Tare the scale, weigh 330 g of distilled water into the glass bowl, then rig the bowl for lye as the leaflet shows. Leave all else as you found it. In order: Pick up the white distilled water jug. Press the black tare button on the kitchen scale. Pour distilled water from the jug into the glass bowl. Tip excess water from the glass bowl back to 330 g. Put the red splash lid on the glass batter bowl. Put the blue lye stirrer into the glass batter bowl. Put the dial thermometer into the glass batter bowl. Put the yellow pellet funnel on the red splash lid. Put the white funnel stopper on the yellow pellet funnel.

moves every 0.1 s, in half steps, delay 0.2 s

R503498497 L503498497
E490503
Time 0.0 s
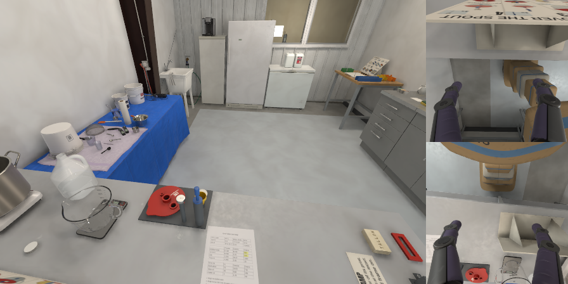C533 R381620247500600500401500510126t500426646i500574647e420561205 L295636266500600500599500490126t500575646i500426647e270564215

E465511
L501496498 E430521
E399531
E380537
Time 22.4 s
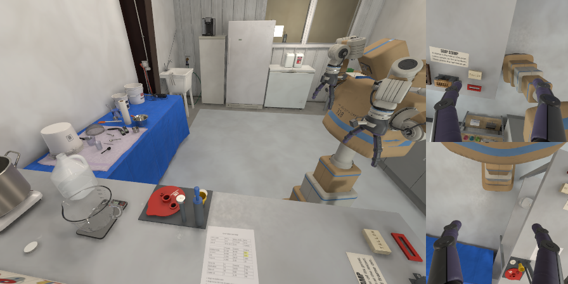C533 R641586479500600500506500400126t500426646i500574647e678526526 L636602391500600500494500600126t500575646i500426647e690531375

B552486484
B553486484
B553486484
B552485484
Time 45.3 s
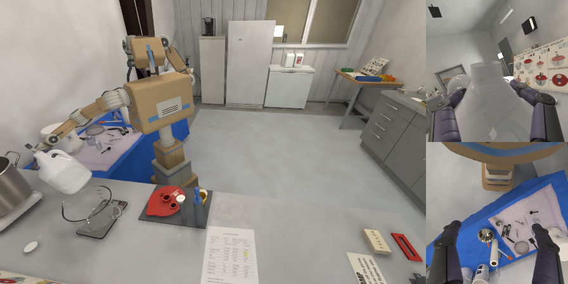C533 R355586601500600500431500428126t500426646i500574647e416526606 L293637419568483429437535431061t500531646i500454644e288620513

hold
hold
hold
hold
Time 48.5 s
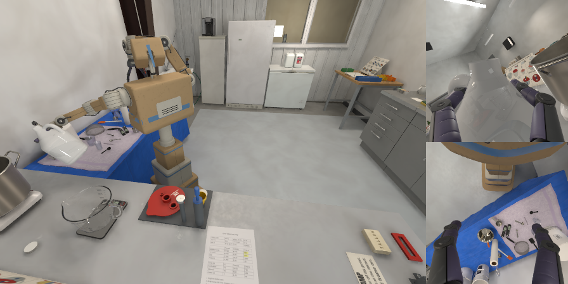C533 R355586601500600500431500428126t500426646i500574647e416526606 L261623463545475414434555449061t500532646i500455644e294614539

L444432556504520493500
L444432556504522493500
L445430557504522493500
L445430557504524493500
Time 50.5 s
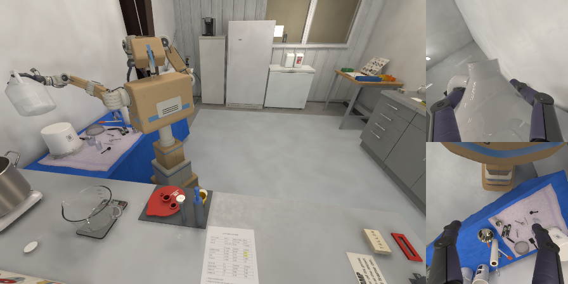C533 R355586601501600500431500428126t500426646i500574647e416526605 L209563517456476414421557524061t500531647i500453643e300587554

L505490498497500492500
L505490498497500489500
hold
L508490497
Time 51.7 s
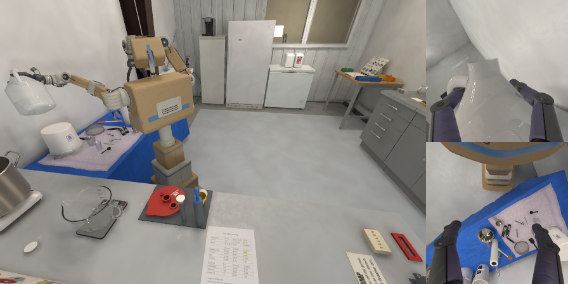C533 R355586601500600500431500428126t500426646i500574647e416526605 L209563517453477415423559526061t500530647i500453643e302587555

L508490497
hold
hold
B500500501
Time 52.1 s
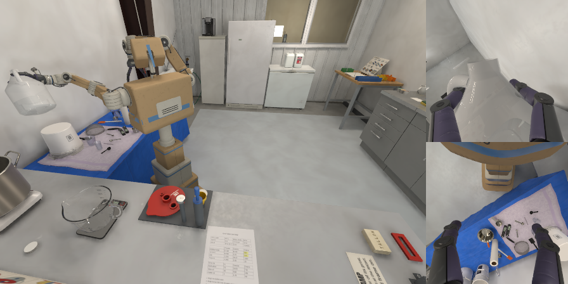C533 R355586601501600500431500428126t500426646i500574647e416526605 L209563517453476415424560525061t500530647i500453643e302588556

B499501506
B498502514
B497503522
B496504528
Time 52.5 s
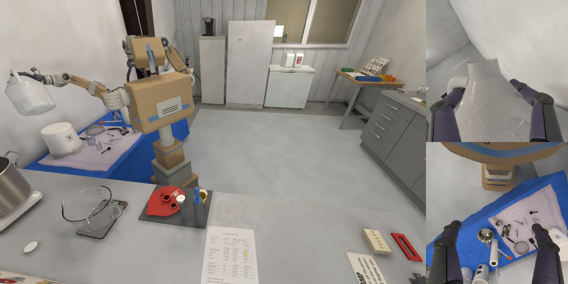C533 R355586600500600500431500427126t500426646i500574647e415526605 L210563516454476415424559525061t500530647i500453643e302588555

B495505536
B493506543
Lt500502499 B492507550
B491508556
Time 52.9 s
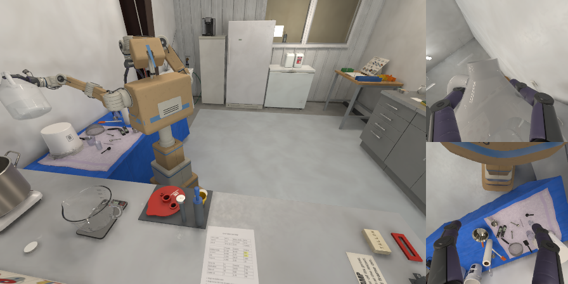C533 R351586594501600500437500422126t500426646i500574647e411526603 L213563498460477411422559519061t500530647i500453643e302588545

Lt500503498 B491508561
Lt500501498 B490509566
Lt500498499 B489509571
Lt500494500 B488510575
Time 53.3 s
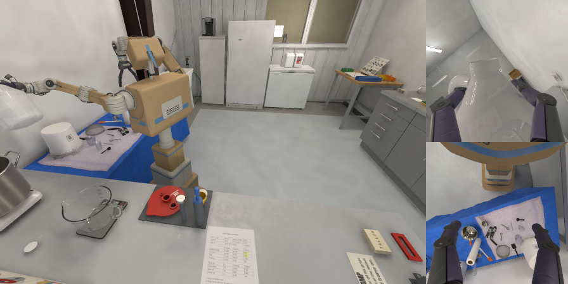C533 R346586580500600500450500413126t500426646i500574647e404526599 L224563464475477406420559507062t500534646i500456644e305588524

B487511581
L507488499498500491500t500496502 B487511582
Lt500496503 B487511586
L507490503t500495502 B486511589
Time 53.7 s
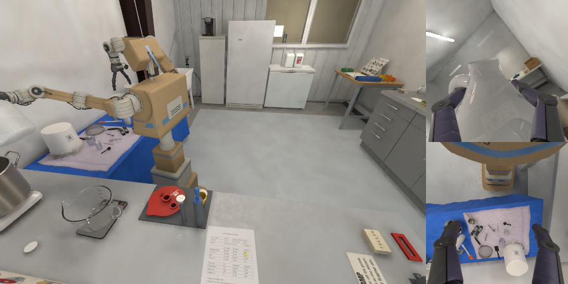C533 R342586560500600500470500405126t500426646i500574647e394526591 L248562421495477403420560490061t500532645i500455644e314588497

L506492503501500493500t500493501 B486512589
Lt500494499 B486512590
Lt500495497 B486511588
B486511588
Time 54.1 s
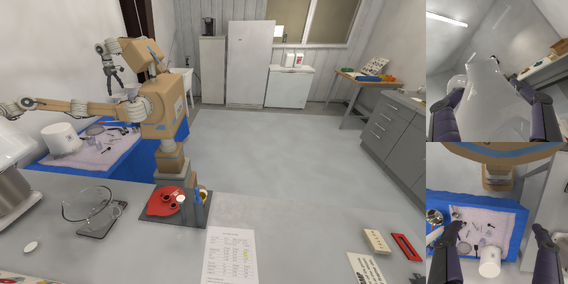C533 R343586537500600500494500400126t500426646i500574647e386526580 L286563378520476405426559469062t500531648i500452643e332588468

Lt500503498 B486512587
Lt500505498 B487511584
Lt500505499 B487511583
B488510578
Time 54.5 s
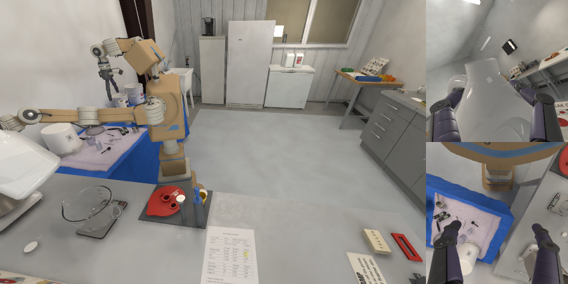C533 R350586514500600501519500402126t500426646i500574647e381526567 L334562347543476413435559452061t500531646i500453643e356588445

Lt500497501 B488510573
Lt500492502 B489509570
B490509566
L503490507503500494500 B491508559
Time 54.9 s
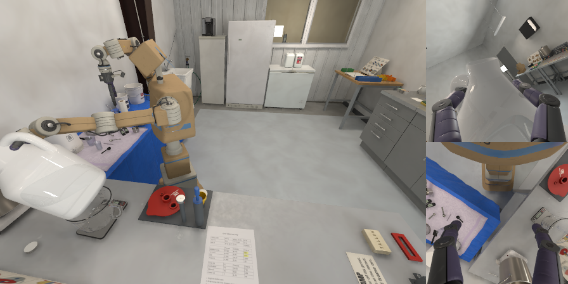C533 R361586496500600501541501409126t500426646i500574647e379526554 L383563329561476425448559439063t500536645i500457644e382588430

B492507554
B493506547
B494506541
L504490508508500496500 B495505533
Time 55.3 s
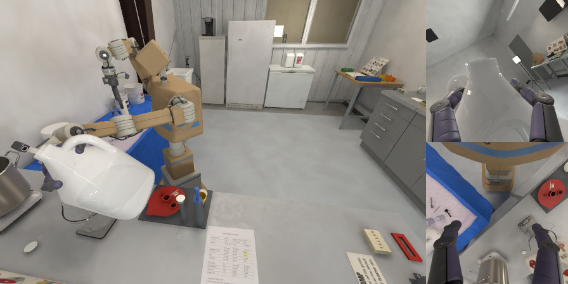C533 R372586484500600501556501417126t500426646i500574647e379526544 L423562323573475437459559430062t500531647i500453643e404589422

Lt500501498 B496503526
B497502519
L500490506t500501497 B498502511
Lt500499498 B500500506
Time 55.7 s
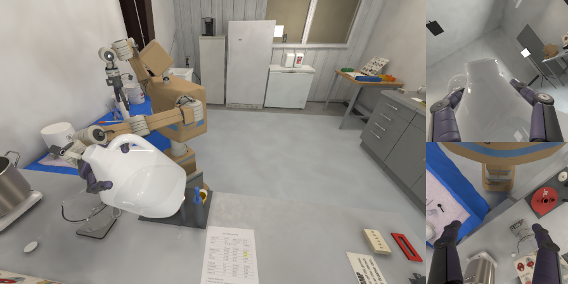C533 R379586477500600501565501424126t500426646i500574647e380526538 L447563323579475444467559426062t500532647i500453643e418589420

Lt500497499 B504497512
Lt500494501 B510494526
B516490542
L503490503508500497500 B521486555
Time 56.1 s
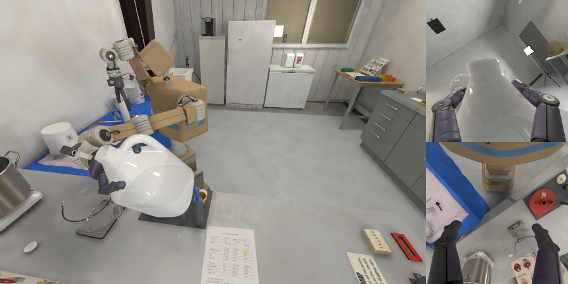C533 R380586476500600501567500426126t500426646i500574647e380526536 L453563324581475447469559425061t500533644i500456644e421588419

B524484566
L502490505 B527483571
B527483572
B526484570
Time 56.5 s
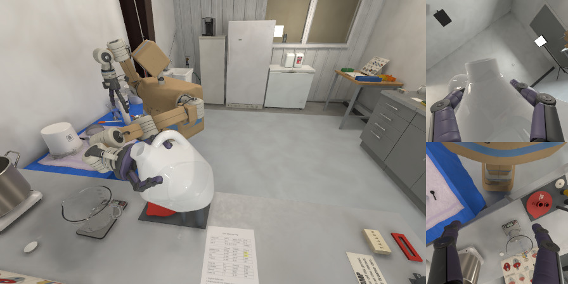C533 R378586466500600501577500437126t500426646i500574647e369526526 L473562327588476460481559422061t500531646i500454643e428588417

B523485563
B519488550
B514491535
B507495519
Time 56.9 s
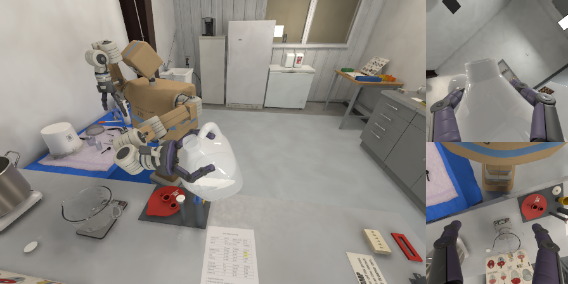C533 R378586454500600501588500453126t500426646i500574647e358526511 L498563336594476478496559419061t500531646i500454643e436588415

hold
L500490511
hold
hold
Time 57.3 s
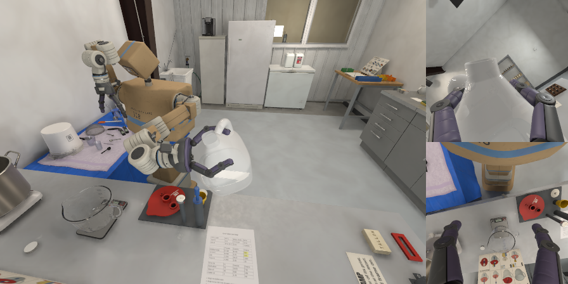C533 R379586450500600500591500459126t500426646i500574647e354526506 L506563340596476484502559419061t500531646i500453643e439588415

hold
hold
hold
hold
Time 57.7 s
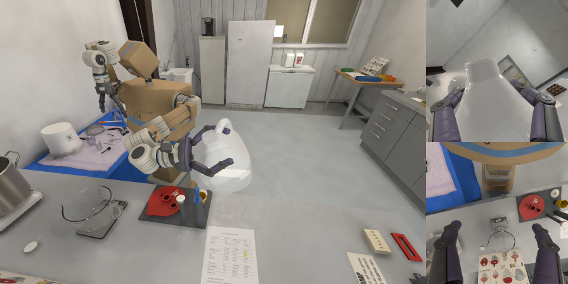C533 R379586450500600500591500459126t500426646i500574647e354526506 L506563340596476484502559419061t500531646i500453643e439588415

R493504510499504496500t500508500i500492500
R484510509500510492500t500512500i500488500
R473520512503518483500t500511500i500489500
R465526516504524477500t500508499i500490499e388514473
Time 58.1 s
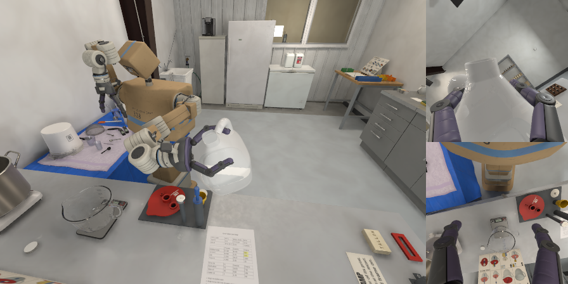C533 R379586450501600500591500458126t500428646i500571647e353526505 L506563341596476484502559419061t500531646i500453643e439588415

R463532516502528473500t500506500i500489500e372526474
R464534514504528472500t500505500i500489500
R468536513505528473500t500506500i500489500
R471540510508528473500t500507500i500496500
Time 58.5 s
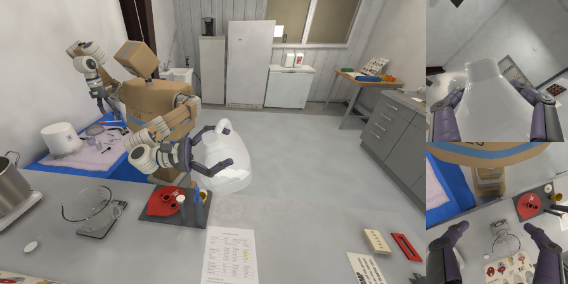C533 R373592452515599501582488444098t500441646i500556647e330529501 L506563340596476484502559419061t500531646i500453643e439588415

R473544506509528475500t500508500i500496500
R473546503509526475500t500503500i500499500
R473548500511528474500t500502500i500488499
R475550499511528474500i500498500
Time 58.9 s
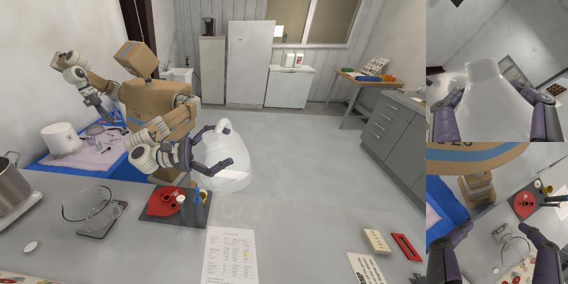C533 R368600453533594500566477428081t500450646i500547647e308540498 L506563341596476484502559419061t500531646i500453643e439588415

R477554496512528475500t500503500i500501500
R480556494511526476500t500503500
R482556489512528478500
R482560487515528478500
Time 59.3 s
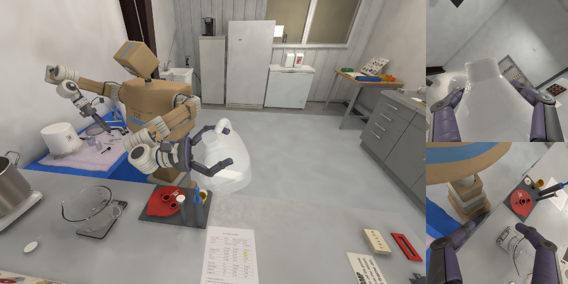C533 R363611452550587499545473415074t500452646i500543647e293556498 L506562341596476484502559419061t500531646i500453643e439588415

R485564484515528478500
R488568481516528479500
R489568480518528481500
R491570476518530481500
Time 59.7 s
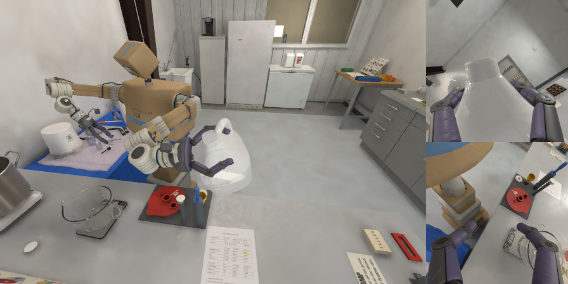C533 R360624448563578497524477406074t500454646i500545647e284571499 L506563340596476484502559419061t500531646i500453643e439588415

R491572473518530484500
R493574471519530485500
R494578467520530487500e509556483
R496576466520530489500e515552481
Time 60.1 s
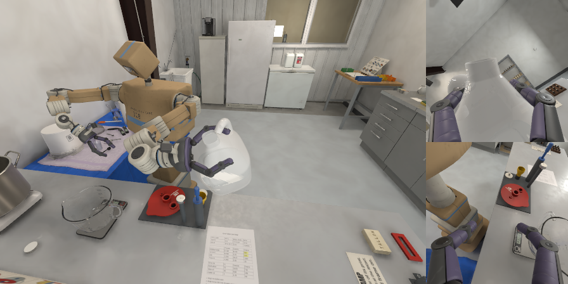C533 R359639442572570493501488401074t500454646i500545647e282585499 L506563340596476484502559419061t500531646i500453643e439588415

R496576463522530491500e521548475
R497576462521532494500
R497574462521532497500
R497570462521532499500
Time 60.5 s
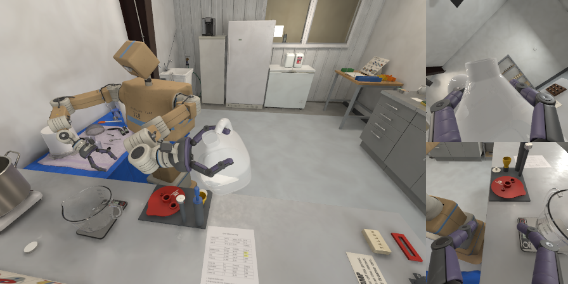C533 R358655434575565488480505402074t500454646i500545647e284596495 L506563340596476484502559419061t500531646i500453643e439588415

R497570462521532502500
R494566462520532506500
R494554467517528506500
R494544473515524508500
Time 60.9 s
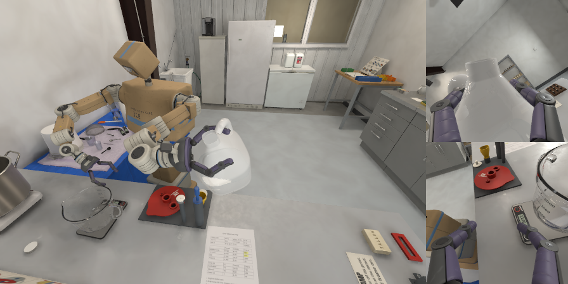C533 R357671425573566482459522411074t500454646i500545647e290605490 L506563340596476484502559419061t500531646i500453643e439589415

R496530481510518507500
R497516491505512506500
R499504499 L500490508
hold
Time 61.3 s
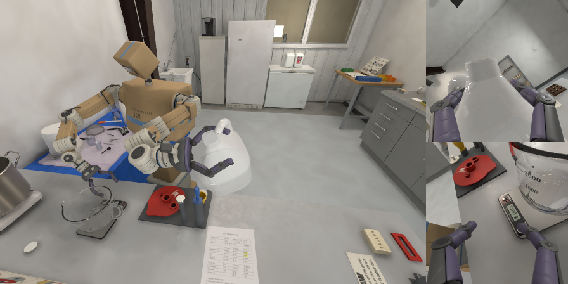C533 R356682419567571479444529422074t500454646i500545647e296610486 L506563340596476484502559419061t500531646i500453643e439589415

hold
hold
hold
hold
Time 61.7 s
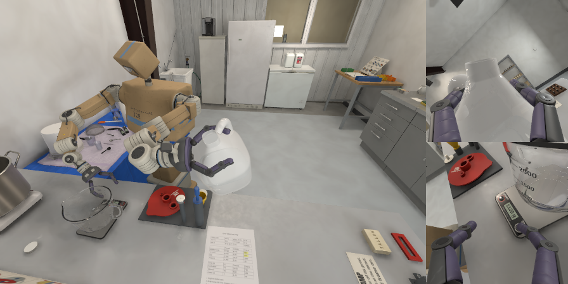C533 R356683418565572478442529424074t500454646i500545647e297610485 L506563341596476484502559419061t500531646i500453643e439589415

R500496506
R498494507
R497494508
hold
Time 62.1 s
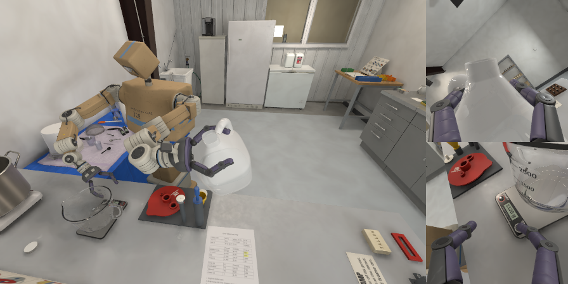C533 R356682418565572478442529424074t500454646i500545647e296610485 L506563340596476484502559419061t500531646i500453643e439589415

hold
hold
hold
R501500504
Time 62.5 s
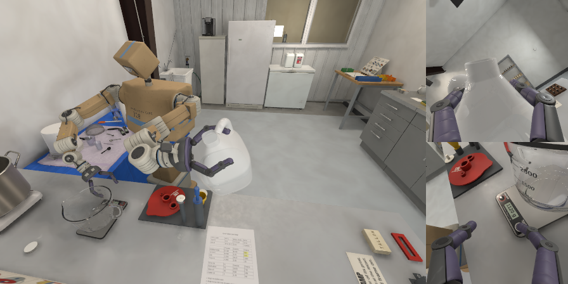C533 R356682418565572478442529424074t500454646i500545647e296610486 L506563340596476484502559419061t500531646i500453643e439589415

R503504503
R504508502
R506508503
R504508504
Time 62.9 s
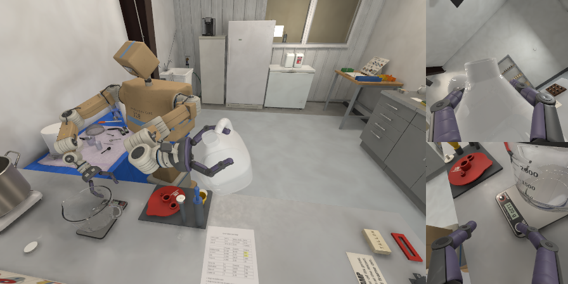C533 R356683418565572478442529424074t500454646i500545647e296610486 L506563340596476484502559419061t500531646i500453643e439589415

R503508503
R503506503e516516493
R503506503499500499500
R501508504
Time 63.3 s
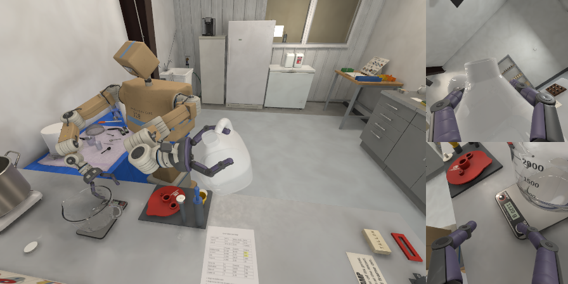C533 R357685418565572478442529424074t500454646i500545647e298612485 L506563340596476484502559419061t500531646i500453643e439589415

R501508504
R501508504
R498508504
R498508504
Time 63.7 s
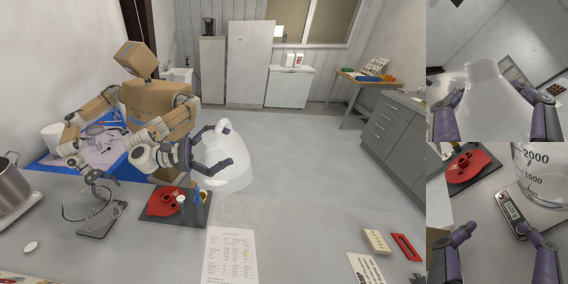C533 R358687418566572478442529424074t500454646i500545647e299615485 L506562340596476484502559419061t500531646i500453643e439589415

R498508504
R500508506
R500506506
R500496506
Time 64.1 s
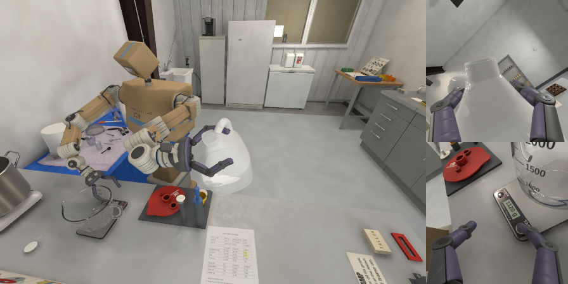C533 R358690418566572477442529424074t500454646i500545647e300616485 L506562341596476484502559419061t500531646i500453643e439589415

hold
hold
Ri500502501
hold
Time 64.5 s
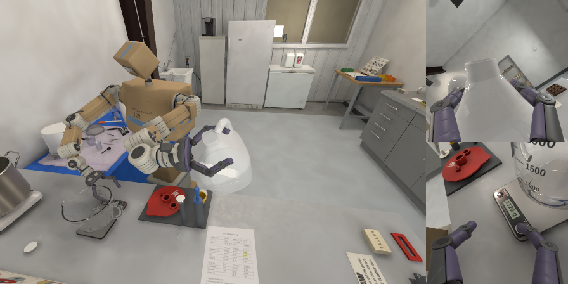C533 R358690417566572477442529424073t500454646i500544646e300616485 L506563341596476484502559419061t500531646i500453643e439589415

Ri500502500
R500496506
R500484506
R498470504i500502500
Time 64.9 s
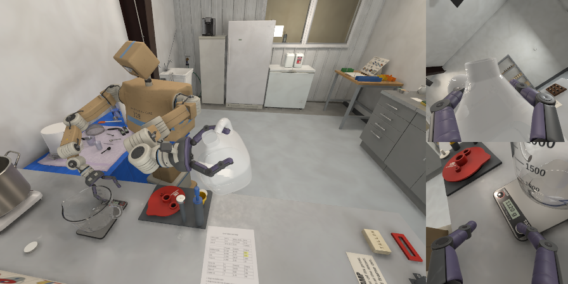C533 R358690418566572477442529424074t500454646i500544647e300616485 L506562341596476484502559419061t500531646i500453643e439589415

R498460504i500501500
R500460506i500499500 L500490508
R501462504i500499500
R500468506
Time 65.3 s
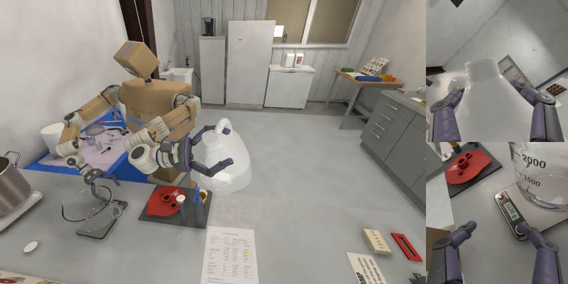C533 R358685418566572477442529424075t500454646i500546647e298614485 L506563341596476484502559419061t500531646i500453643e439589415

R498478504
hold
hold
hold
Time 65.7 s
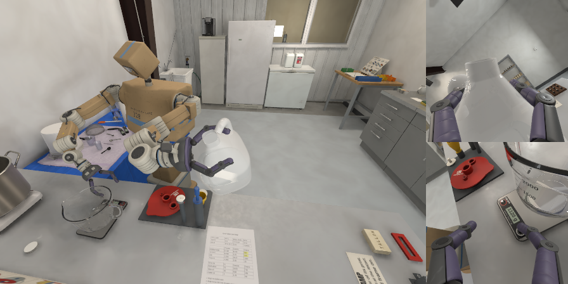C533 R358679418566572477442529424075t500454646i500545647e297611486 L506563341596476484502559419061t500531646i500453643e439589415

hold
hold
hold
R500496506
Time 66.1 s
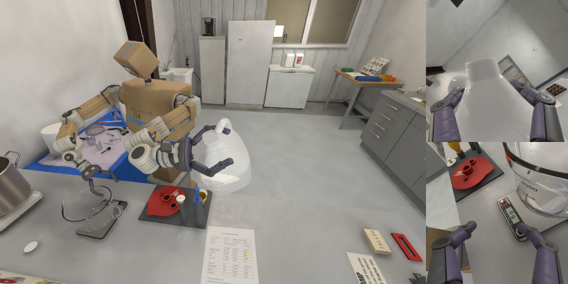C533 R358679417566572477442529424075t500454646i500545647e297611486 L506563341596476484502559419061t500531646i500453643e439589415

hold
R498498504
R492500500500502500500 L500494506509506497500
R483502497500504500500 L498500504507512496500
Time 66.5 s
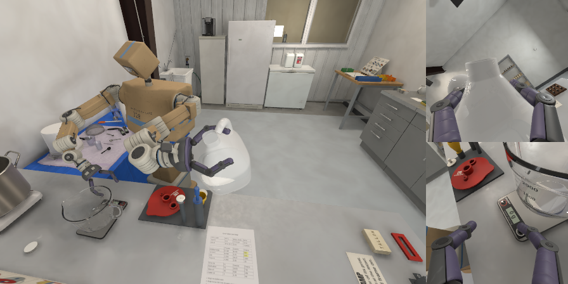C533 R358679418566572477442529424075t500454646i500545647e297611486 L506563341596476484502559419061t500531646i500453643e439589415

R466502490500506500500 L493510504509520492500
R451502486497508500500 L489514502509528489500
R455500487496508501500 L484520501509532489500
R469498493 L479518501508534488500
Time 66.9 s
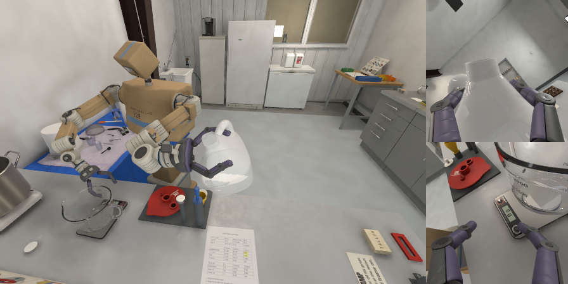C533 R354680416565572476440529425075t500454646i500545647e297611486 L506564340593473477497559420061t500531646i500453643e435596417

R485496498499502501500 L474518502509534486500
L472518505509534486500t500501501
R498496504 L466518504508534485500t500502501
L463518504506534483500t500502501e513574534
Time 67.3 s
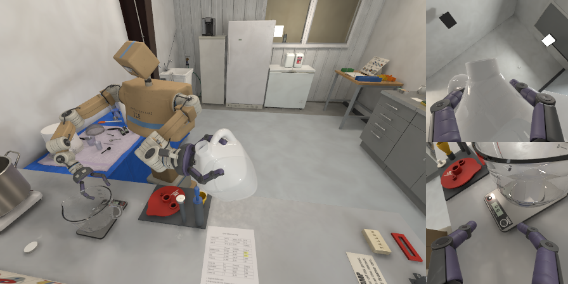C533 R347680413564572473438528427075t500454646i500545647e296611486 L502570339583467455482561423061t500530646i500453643e431614424

L457518504509534483500e524576535
L453516505509532483500t500498500e530572535
L446516507508534482500t500495499e537570537
L443520506506534483500e545568537
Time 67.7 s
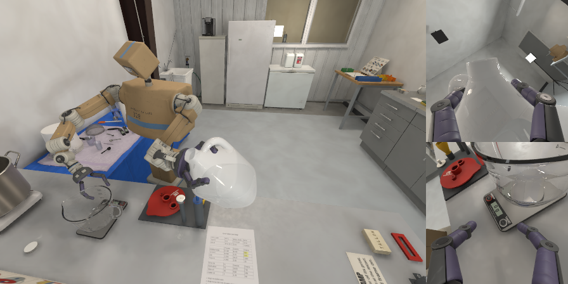C533 R347680413564572472437527427075t500454646i500545647e296611486 L494576338567462436469564430063t500534647i500454644e432629432

L438518506506534483500e541560538
L430518507508534482500e533550538
L423518509506534480500e525542539
L419518510506534480500e524538538
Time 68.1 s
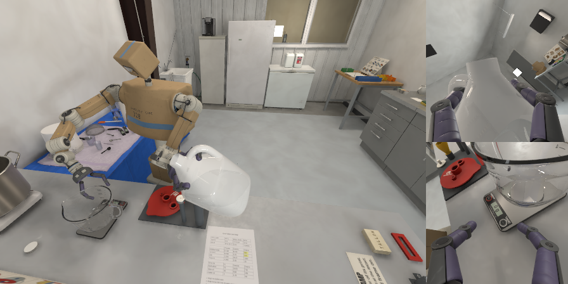C533 R347680413564572472437527427075t500454646i500545647e296610486 L481582339546458422458567439061t500532646i500454644e439642440

L413520510506536480500e524534535
L412520511504534480500t500499500e524530532
L405522512504534480500e523526528
L405520512504532480500e522520523
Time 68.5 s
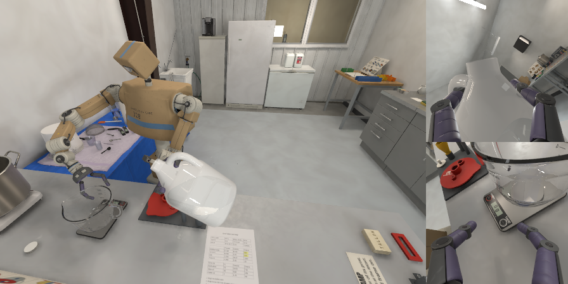C533 R347680413564572472437527427075t500454646i500545647e296610486 L464588340523457412450572452061t500532646i500454644e442650449

L405518512504530480500t500498500e531518515
L406518514502530482500t500497500e539518507
L405520515502530482500t500496500e534516504
L403522514502528482500e521510502
